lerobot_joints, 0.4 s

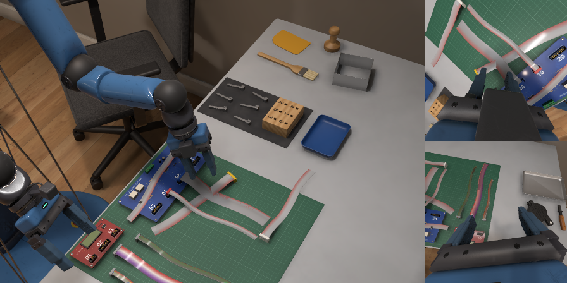R joints 1 -2 130 0 -83 163, 533 -222 967, 71 -1 -71, 19 -96 20, 94. L joints -9 22 89 0 -90 -56, 633 127 872, 35 -6 -94, -86 -42 -29, 44. Torso joints 660. Camera 1088 -629 1946, -33 59 -74, 89 45 -4
{"right_j1.pos": 1.0, "right_j2.pos": -2.4, "right_j3.pos": 130.1, "right_j4.pos": 0.4, "right_j5.pos": -82.9, "right_j6.pos": 163.0, "right_grip.pos": 100, "left_j1.pos": -9.0, "left_j2.pos": 22.4, "left_j3.pos": 88.5, "left_j4.pos": 0.3, "left_j5.pos": -90.4, "left_j6.pos": -56.3, "left_grip.pos": 46, "t1.pos": 659.9}

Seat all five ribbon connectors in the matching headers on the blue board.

{"right_j1.pos": 1.0, "right_j2.pos": -2.4, "right_j3.pos": 130.1, "right_j4.pos": 0.4, "right_j5.pos": -82.9, "right_j6.pos": 163.0, "right_grip.pos": 100, "left_j1.pos": -4.4, "left_j2.pos": 34.6, "left_j3.pos": 69.7, "left_j4.pos": 0.5, "left_j5.pos": -94.4, "left_j6.pos": -99.7, "left_grip.pos": 46, "t1.pos": 659.9}
